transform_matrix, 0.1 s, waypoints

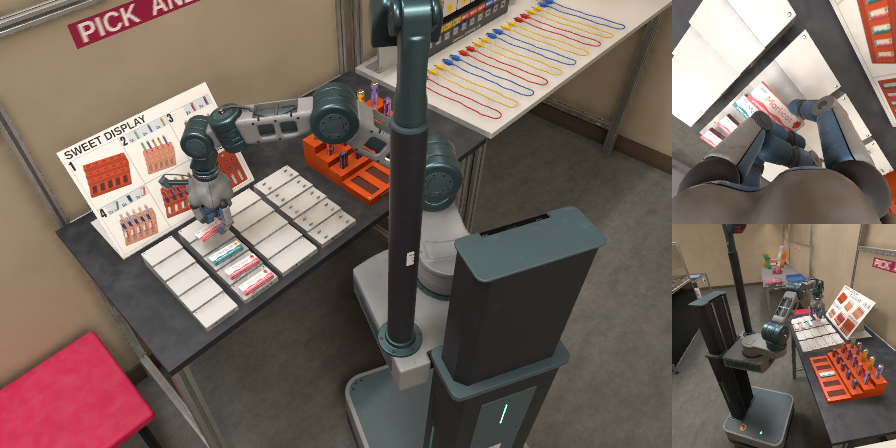R 386 464 944, 5 8 -100, 50 -87 -5, 0, tips 0 23 127, 22 0 160, 0 -18 94, -22 0 160. Base. Camera -615 425 1875, 68 -18 -71, -31 -95 -6
matrix: 0.867 0.496 0.045 0.386 0.491 -0.867 0.082 0.464 0.080 -0.049 -0.996 0.944; gripper: 0.000; thumb: 0.000 0.023 0.127; index: 0.022 0.000 0.160; middle: 0.000 -0.018 0.094; ring: -0.022 0.000 0.160
base: 0.000 0.000 0.000

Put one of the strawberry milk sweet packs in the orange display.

matrix: 0.736 0.675 0.041 0.389 0.672 -0.737 0.069 0.392 0.077 -0.023 -0.997 0.945; thumb: 0.000 0.028 0.121; index: 0.004 0.000 0.152; middle: 0.000 -0.023 0.094; ring: -0.004 0.000 0.152
base: 0.000 0.000 0.001
